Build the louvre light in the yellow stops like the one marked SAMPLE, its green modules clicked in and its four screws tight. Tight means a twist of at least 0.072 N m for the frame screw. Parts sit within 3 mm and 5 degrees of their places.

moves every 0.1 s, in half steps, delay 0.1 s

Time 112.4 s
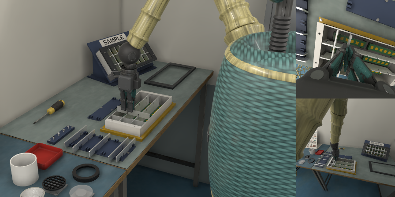C525 R482680612499600501542499591003e547521624

R498514500
R500520498
R500524498
R500518500
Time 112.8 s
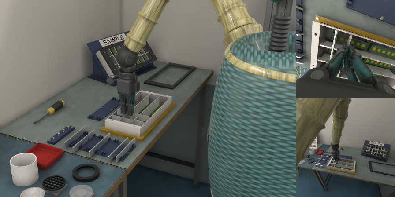C525 R482685612501600501542499591003e543524625

hold
hold
hold
R500502500500500500510
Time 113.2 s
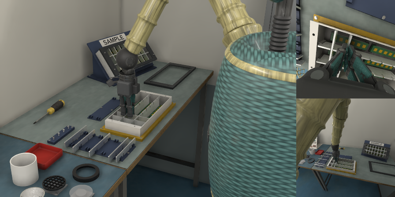C525 R482685612501600501542499591003e543524625

R500502500500500500507
hold
hold
R500494496500502500500
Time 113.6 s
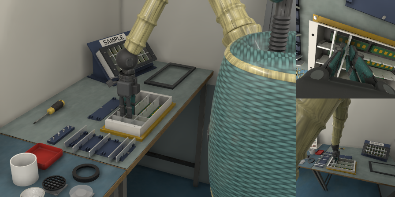C525 R482686612501600501542499591013e542525625

R497470492500506500500
R494450485500514500500
R484456466500534500500
R474476446500554500500
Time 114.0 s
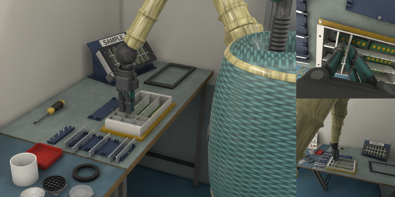C525 R480678608500600500554500584013e545519620

R468492436500564498500
R468498434500566500500
R472498436500566500500
R472498436500566500500
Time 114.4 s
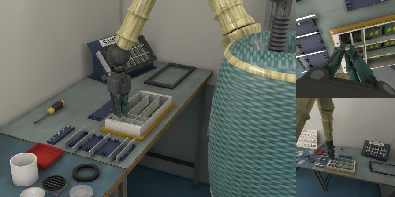C525 R474677594501600501588499548013e531514601

R470500436500566500500
R468500436500566500500
R467498438500566502500
R469500438500566502500
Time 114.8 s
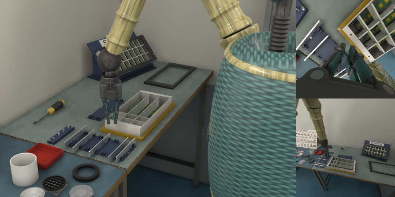C525 R466677578500600501600500492013e520511581

R473506442498560500500
R476516451498552500500
R486526470500534502500
R494530485500516502500
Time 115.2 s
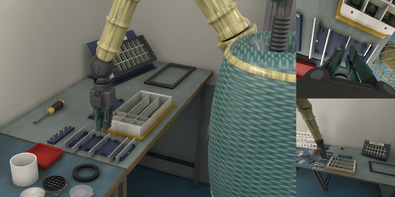C525 R461680569500600500592500461013e512513567

R499518494
hold
R500500500
hold
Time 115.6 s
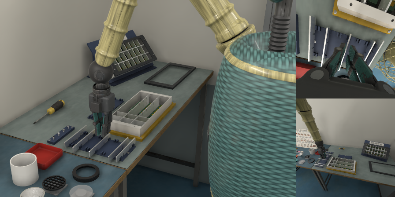C525 R461683569500600500591500459013e510515567

R500502500
R500516500
R502530498
R500534498
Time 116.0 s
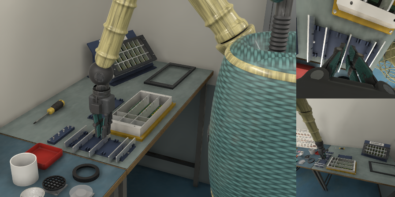C525 R461686568500600500591500459013e507517567

R500528500
R500516500
hold
hold
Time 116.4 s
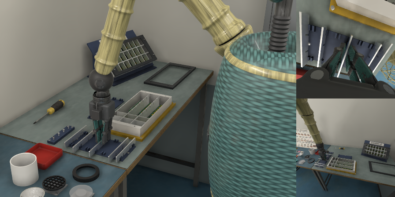C525 R461690568500600500591500459013e504520568

R502500498500500498487
hold
hold
hold
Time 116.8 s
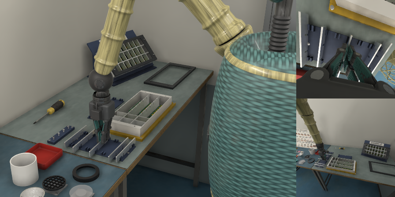C525 R461690568501600500591499459003e504520567

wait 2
R500476500
R502452502500498500500e537466495
R508430515500486502500
R518426532502470502500
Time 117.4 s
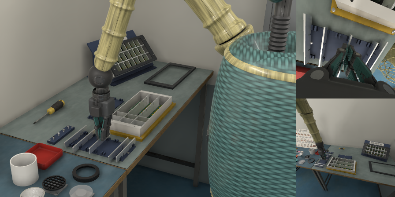C525 R462683569501600500592499461003e511513568

R531452556502450500500
R539484573500436498500
R540500580500430498500
R542502580502428498500
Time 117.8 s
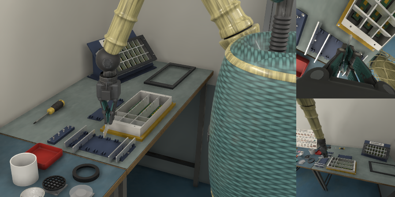C525 R469675582500600500600500501003e525510587

R545500578502428500500
R545498578502428500500
R544500580502428500500e570514585
R542502580502430500500e574518584
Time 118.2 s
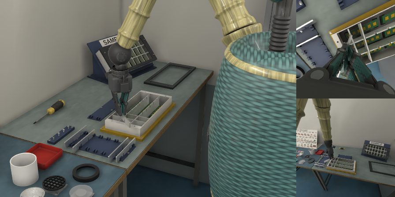C525 R478675600499600501584500554003e540513608

R539500571504434500500e578524584
R534500565504440502500e575526576
R526506550502456500500e554524555
R518510532502472498500e530520536
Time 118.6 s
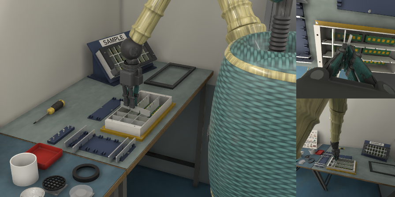C525 R487675616497600502550500587003e557519626

R506506515502486500500e512508516
R502500502500496500500e502500502
R500498498
hold
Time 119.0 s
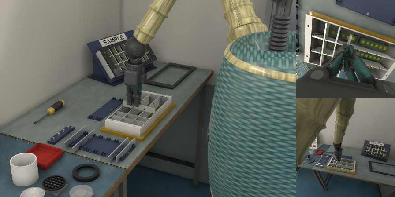C525 R488676619498600502541499591003e558520628

R498500500
R489502505502500502500
R483504510503500504500
R487508508503500504500
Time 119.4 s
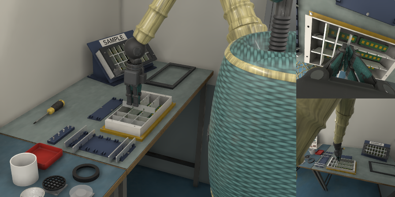C525 R487677620497600503541499591003e556520627

R496512501
R502508498
R504504497
R502506498497500496500
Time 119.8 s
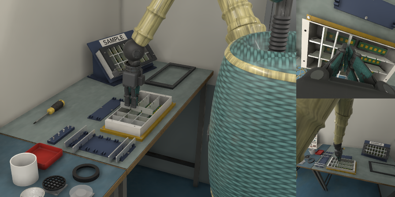C525 R486679621495600504542499591003e554520626

R498512500495500491500
R498514502497500492500
R498514500
R498518498500500500500
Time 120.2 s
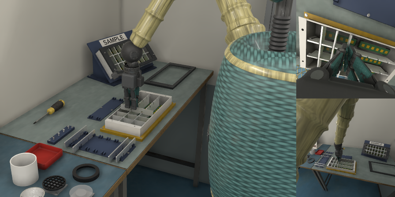C525 R486682621501600501542499591003e552524630

R500524498
R500520500
hold
hold
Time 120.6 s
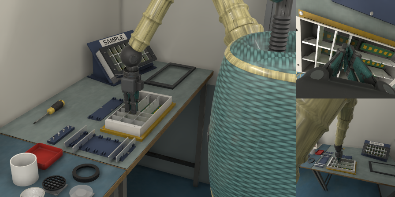C525 R486685621501600501541499591003e549526630

R500502500500500500510
R500502500500500500507
hold
hold
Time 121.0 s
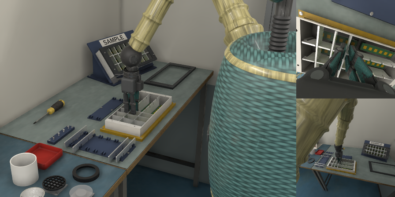C525 R486686621500600501541499591013e549526630

R500492496
R495470493500506500500
R488452484500514500500
R470458464500534500500
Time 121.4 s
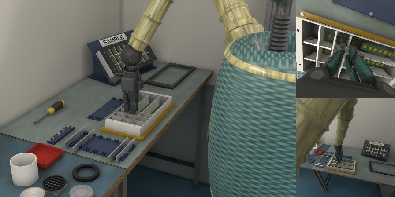C525 R485681620500600501545499589013e552523628

R451474443500554500500
R440490434500564498500
R440498432500566500500
R442498432500568500500
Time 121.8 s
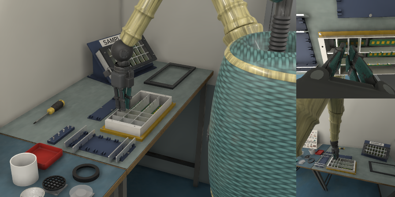C525 R474677608501600501577499564013e536517611

R442498432498568500500
R440500432498566502500
R439500436500566502500
R442500434500566500500
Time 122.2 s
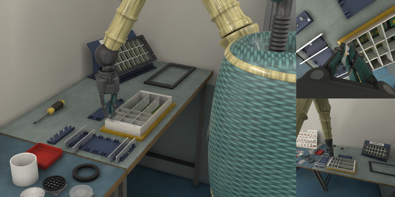C525 R459677591501600500599499511013e521516592

R442500434500566502500
R447506439500560502500
R454514448500552500500
R470526466498534500500
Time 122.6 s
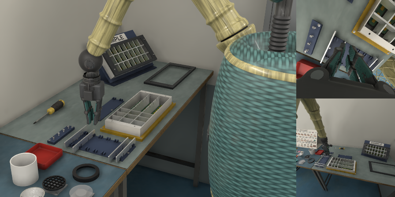C525 R449678578501600500595500470013e509517574

R486530484498516502500
R496520498500506502500
R500504500
hold
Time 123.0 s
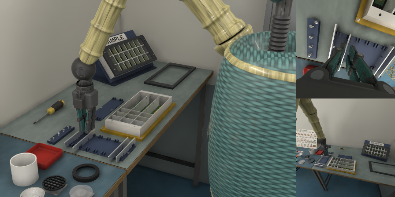C525 R445683575500600500591500458013e505520572

hold
R500516500
R502532500500498500500
R500536500
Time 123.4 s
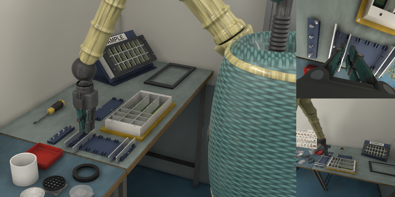C525 R446685575500600500591500458013e502522572

R500528500
R502516498
hold
hold
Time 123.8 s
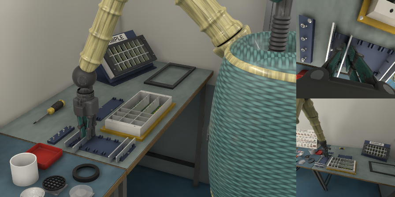C525 R446690575500600500591500459013e500525573

R500498500500500500487
hold
hold
hold
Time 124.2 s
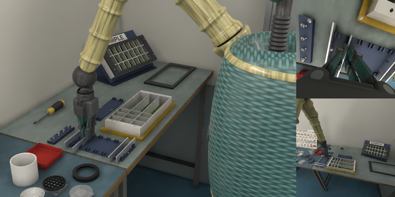C525 R446690575500600500591500459003e500525573

hold
hold
R500476500
R502452502500502500500
R516432514500514500500e551454496
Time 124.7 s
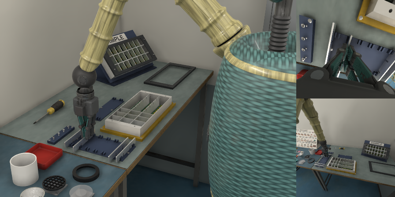C525 R446687575500600500591500459003e503521573

R534428532500530500500e561446495
R558452556500550500500e556456503
R574482572498564502500e543472511
R581500579498570500500e534480514
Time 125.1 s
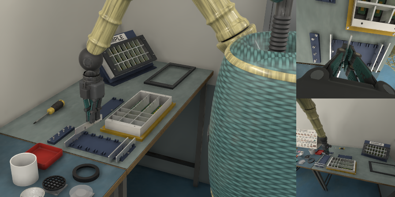C525 R458675587498600499571500429003e516512574

R583502581500572500500e528484516
R583500579502572500500e526486515
R583498579502572498500e524488515
R583500581502572498500e524490517
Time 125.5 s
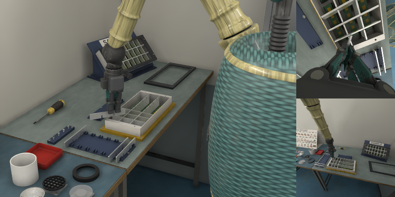C525 R474675602497600499529500404003e523509579

R581502581502572500500e522494519
R577502574502568500500e518496518
R571500565502560500500e514498518
R552506549500546498500
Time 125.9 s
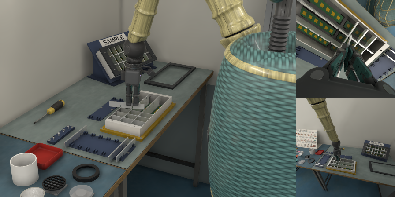C525 R491675619497600501477500403003e528507585

R534510532500530498500
R516508518502514498500
hold
hold
